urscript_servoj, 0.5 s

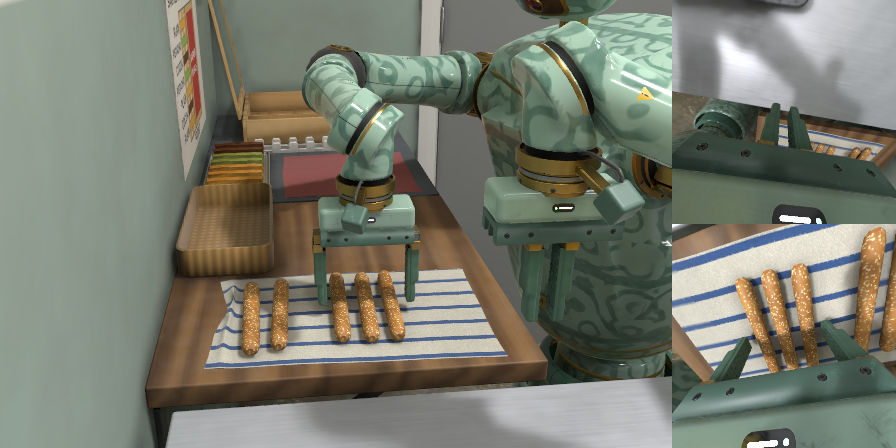R joints 118 -5 -93 77 -113 106 -24, 507 98 29, 0 1 -100, 95 -31 0, 98. L joints 129 74 -85 121 161 -139 -4, 434 344 122, 0 1 -100, 95 -30 0, 12. Torso joints 154. Base. Camera 810 809 448, -32 -86 -39, -93 36 -2
servoj([2.0631, -0.0923, -1.6284, 1.3396, -1.9767, 1.8585, -0.4242]) # right
rq_move(28) # right
servoj([2.2500, 1.2863, -1.4826, 2.1077, 2.8158, -2.4237, -0.0752]) # left
rq_move(226) # left
set_torso([0.154])
set_base([0.000, 0.000, 0.0000])

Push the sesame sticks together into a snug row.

servoj([2.0411, -0.0911, -1.6386, 1.3463, -1.9861, 1.8384, -0.4095]) # right
rq_move(39) # right
set_base([0.000, 0.000, -0.0001])
